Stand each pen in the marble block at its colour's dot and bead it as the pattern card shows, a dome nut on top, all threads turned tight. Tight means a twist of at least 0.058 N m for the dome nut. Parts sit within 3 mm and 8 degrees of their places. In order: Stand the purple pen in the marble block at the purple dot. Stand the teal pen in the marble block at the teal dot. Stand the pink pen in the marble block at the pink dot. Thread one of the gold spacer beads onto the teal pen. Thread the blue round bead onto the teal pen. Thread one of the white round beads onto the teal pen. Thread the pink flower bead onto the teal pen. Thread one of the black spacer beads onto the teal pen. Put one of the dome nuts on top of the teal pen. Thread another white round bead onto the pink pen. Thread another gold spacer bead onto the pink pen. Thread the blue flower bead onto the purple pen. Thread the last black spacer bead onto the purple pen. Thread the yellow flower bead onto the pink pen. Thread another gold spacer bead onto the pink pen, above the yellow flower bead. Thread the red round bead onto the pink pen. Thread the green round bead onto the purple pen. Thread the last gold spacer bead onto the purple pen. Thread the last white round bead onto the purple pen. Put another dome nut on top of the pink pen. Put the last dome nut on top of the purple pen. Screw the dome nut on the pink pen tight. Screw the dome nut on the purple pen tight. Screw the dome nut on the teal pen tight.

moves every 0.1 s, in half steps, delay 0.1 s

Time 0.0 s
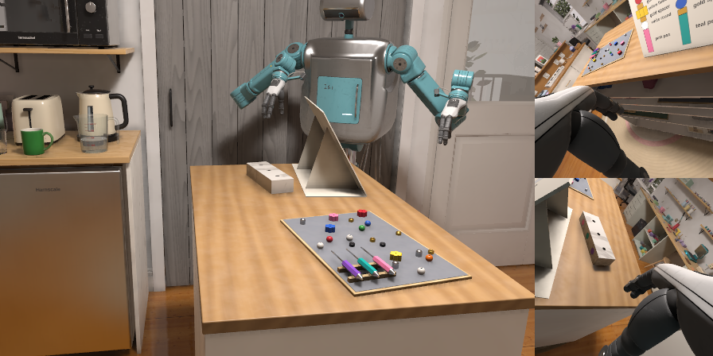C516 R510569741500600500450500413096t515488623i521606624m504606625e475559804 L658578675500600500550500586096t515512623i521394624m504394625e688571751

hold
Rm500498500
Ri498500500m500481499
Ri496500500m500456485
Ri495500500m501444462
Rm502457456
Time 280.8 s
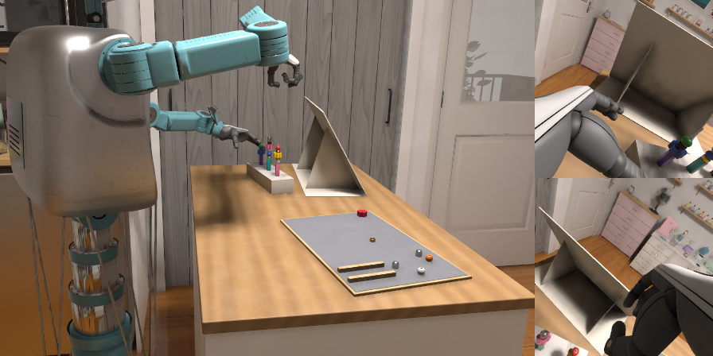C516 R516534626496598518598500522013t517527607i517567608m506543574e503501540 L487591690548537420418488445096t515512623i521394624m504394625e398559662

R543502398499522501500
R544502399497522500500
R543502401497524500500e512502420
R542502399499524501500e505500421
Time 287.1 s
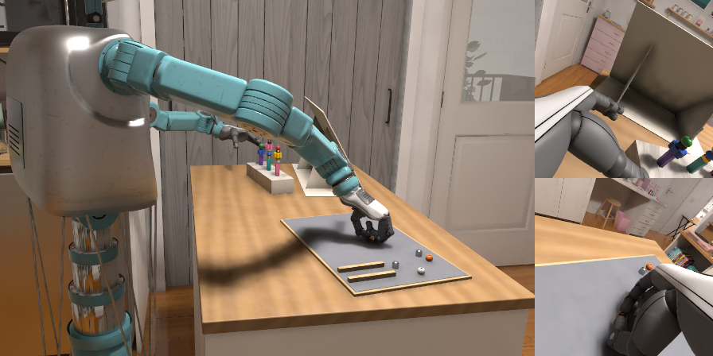C516 R566612524511598513577500436002t518533607i518557608m507544567e500530484 L487591690548537420418488445096t515512623i521394624m504394625e398559662

R500448503t500502499i501496498m500500499
R497424505500494500500m500500501
R497404508500488500500
R496394511500486500500
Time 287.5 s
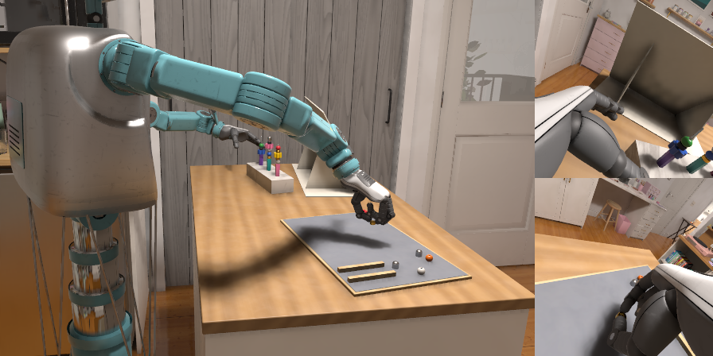C516 R565597525511598514579500439002t518533607i519557609m507544567e498525479 L487591690548537420418488445096t515512623i521394624m504394625e398559662

R495392512500486500500e489460472
R493392514500484500500t500503498
R493390514499484501500i500495498m500500499
R495390512499484501500t500504498i500495497m500500498
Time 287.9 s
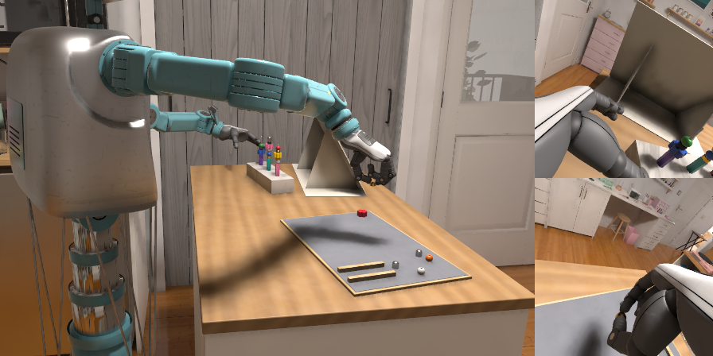C516 R564574528509598515586499448002t518533607i519557609m507544567e496518474 L487591690548537420418488445096t515512623i521394624m504394625e397560662

R495392512500484500500m500500497
R496392514501484501500
R496390514501486501500t500503498i501496498
R490396522500484500500t500502498i501497498m500500501
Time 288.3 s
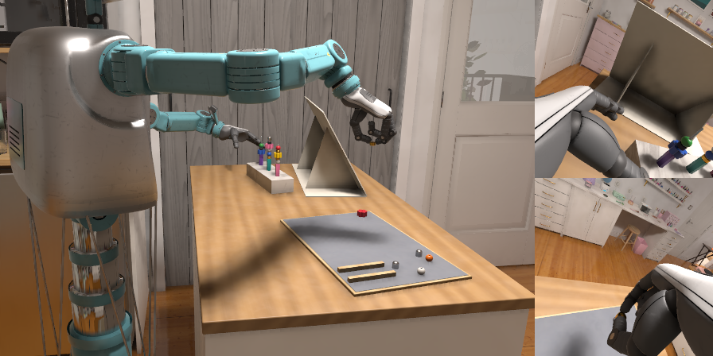C516 R563550531507598516591500458002t518533607i518557609m507544564e496513473 L487591690548537420418488445096t515512623i521394624m504394625e397560662

R483404539500480500500m500500502e513470518
R474428561499476501500m500500503e515472526
R465462581499474501500e518482535
R459488595500474500500e522490540
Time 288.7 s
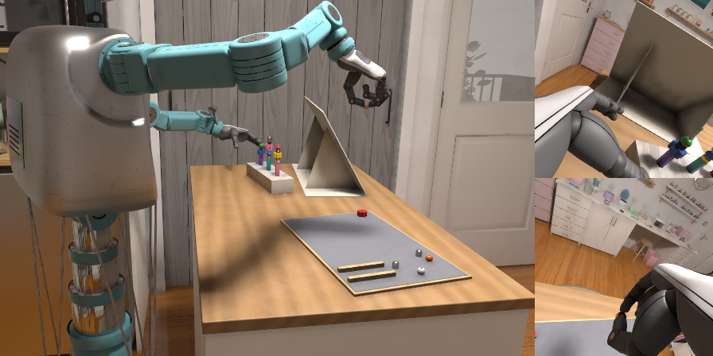C516 R557535543504599516597500474002t518534607i519557609m507544567e499508478 L487591690548537420418488445096t515512623i521394624m504394625e398559662

R457498602500474500500e523492544
R455500604500472500500e522492550
R456502601500472500500e522492552
R456500601501474501500
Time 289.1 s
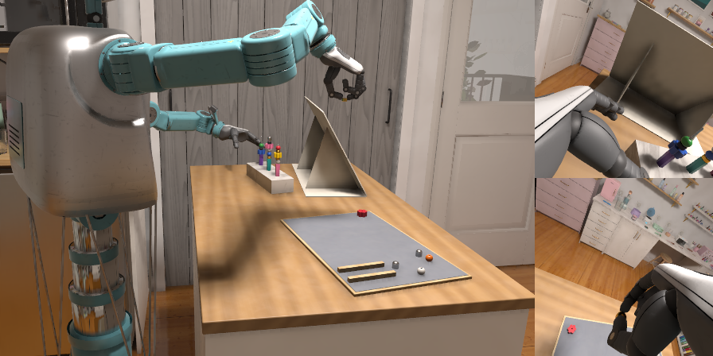C516 R547535564501599517600500494002t518534607i519557609m507544567e503506489 L487591690548537420418488445096t515512623i521394624m504394625e398559662

R456500601501474501500
R456500601500472500500
R456500601501472499500
R456500601503474500500e511490570
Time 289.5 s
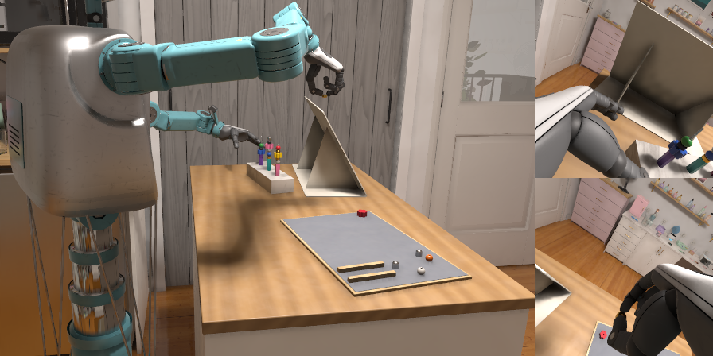C516 R537535586498599517599500514002t518534607i519557609m507544567e507505503 L487591690548537420418488445096t515512623i521394624m504394625e398558662

R456500601501474501500e507488571
R456500601500472500500e504492577
R456500601501472499500e501498579
R456500601501472499500e495494579
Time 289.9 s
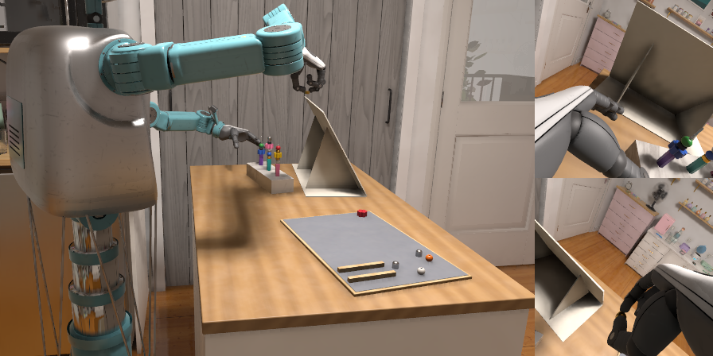C516 R528535607494599516594500534002t518534606i519557609m507544567e508504519 L487591690548537420418488445096t515512623i521394624m504394625e398559662

R456500601500474500500
R456498601500474500500
R456500601503472500500t500502499i500495497
R457500602503472500500m500500499
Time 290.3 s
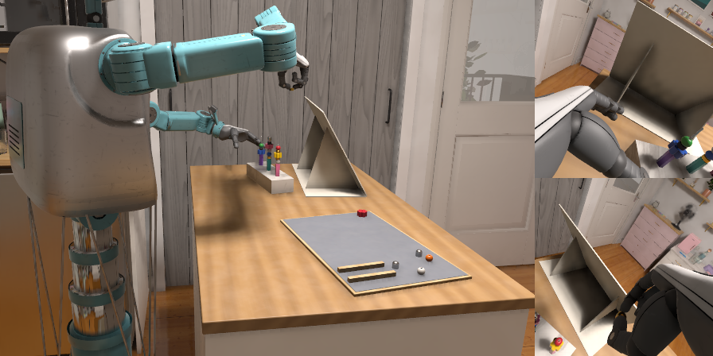C516 R518535629491599514585500552002t518533607i519557609m507544567e505503537 L487591690548537420418488445096t515512623i521394624m504394625e398559662

R456502601501474499500t500503499i501494497m500500498
R456504601501474499500t500504498m500500497e462498584
R456510601501472499500e455500582
R463530588501472499500m500501498
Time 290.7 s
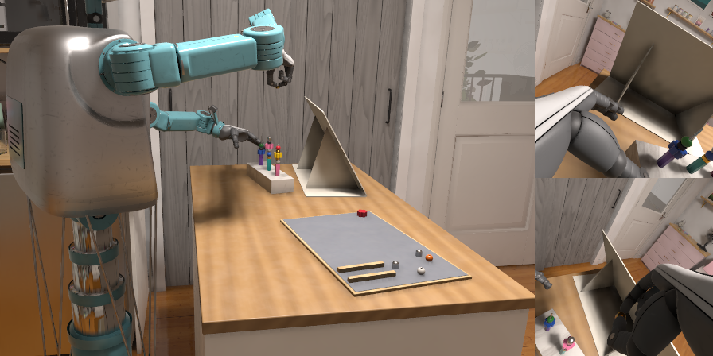C516 R508536650488599512573500568002t518533607i519557608m507544565e496503556 L487591690548537420418488445096t515512623i521394624m504394625e398559662

R472564568501476501500m500501498
R480590547501480501500
R488604532501482499500
R491608524501484499500
